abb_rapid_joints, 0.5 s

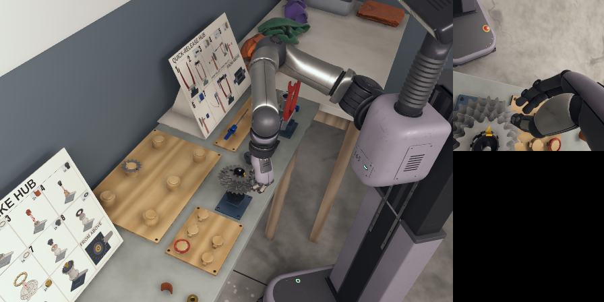R joints 107 42 78 117 -78 -76 -32, 397 -59 972, 17 -47 -86, -21 84 -50, 9, tips 13 29 104, 20 50 105, 5 50 105, -8 34 55. Torso joints 768. Base. Camera 790 721 1816, -27 -70 -66, -96 28 10
MoveAbsJ [107.1,41.7,77.6,117.3,-77.9,-76.2,-32.2], vmax, fine, tool0;
g_MoveTo 8.8;
Set_thumb [12.9,28.7,104.3];
Set_index [20.3,50.2,105.1];
Set_middle [5.2,49.9,104.6];
Set_ring [-8.5,33.9,55.3];
Set_torso [768.2];
Set_base [0.0,0.0,0.0];

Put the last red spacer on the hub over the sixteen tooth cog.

MoveAbsJ [108.5,38.5,78.9,110.7,-74.2,-76.1,-27.8], vmax, fine, tool0;
g_MoveTo 53.5;
Set_thumb [12.8,6.5,104.3];
Set_index [20.3,72.3,105.1];
Set_middle [5.2,72.1,104.7];
Set_ring [-8.5,33.8,54.8];
Set_base [0.1,0.1,0.0];
